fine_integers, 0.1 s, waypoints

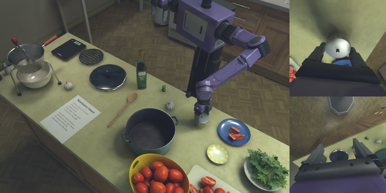R 335 -127 351, 0 0 -100, 0 100 0, 94. L 496 462 55, -2 17 -99, -99 -11 0, 78. Base. Camera 1236 876 1116, -41 -52 -75, -79 62 1
33531,-12653,35067,-45,31393,12,9400,49633,46199,5472,-22519,20097,1902,7773,0,0,0

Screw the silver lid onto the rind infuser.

33553,-12643,35056,-55,31390,6,9400,49649,46231,5258,-22651,20222,1761,8973,-5,0,1
